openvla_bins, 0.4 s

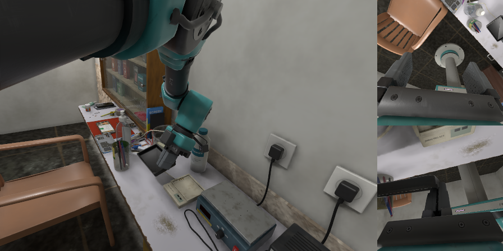R -71 112 558, -50 87 1, 58 34 -74, 1. L -381 -289 555, -10 90 43, 90 26 -34, 94. Camera 461, 10 -90 -43

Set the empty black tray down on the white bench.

102 179 104 118 151 178 0 128 128 128 128 128 128 255
